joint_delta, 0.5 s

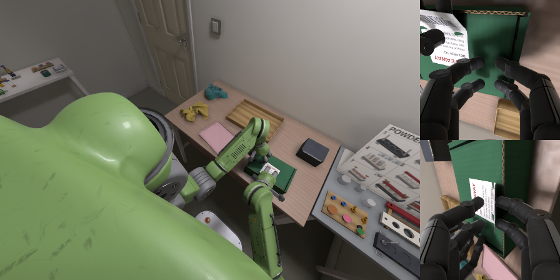R joints -47 -24 25 111 119 95 15, 445 -3 101, 72 0 -69, -69 0 -72, 15, tips 19 -15 147, 18 15 147, -18 15 146, -18 -15 146. L joints -9 -9 45 82 146 129 60, 510 74 97, 19 -25 -95, -3 97 -26, 13, tips 18 14 146, 18 -15 147, -18 -15 147, -18 15 146. Torso joints 727. Base. Camera 84 47 762, 42 37 -83, 66 -75 0

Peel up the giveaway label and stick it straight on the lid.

R498500500499496501502490t500505500i500495500m500495500r500504500 L501499492502508488505512t500512503i500500500m500500500r500500500 B500500500
